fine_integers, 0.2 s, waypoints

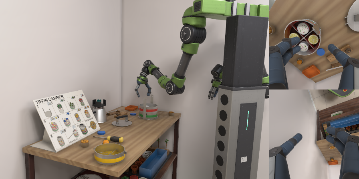R 325 -159 1011, 25 7 -97, -48 87 -6, 56, tips 0 -37 145, 12 36 146, -12 36 147. L 526 353 1015, -7 -9 -99, 2 100 -9, 64, tips 0 41 146, 12 -40 147, -12 -39 146. Base. Camera -1168 1070 1342, 92 -35 -15, -35 -94 2
32499,-15909,101098,-7324,27871,28,5557,0,-3690,14529,1152,3601,14636,-1151,3552,14666,52597,35284,101530,-329,-30734,1384,6420,0,4140,14552,1152,-4041,14686,-1151,-3939,14639,0,0,0

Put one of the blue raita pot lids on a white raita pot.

32477,-15861,101117,-7328,27883,-32,5579,0,-3716,14532,1152,3639,14707,-1152,3637,14669,47872,45847,103080,97,-30703,1116,6782,0,4307,14546,1151,-4233,14677,-1151,-4143,14630,-12,-4,-1
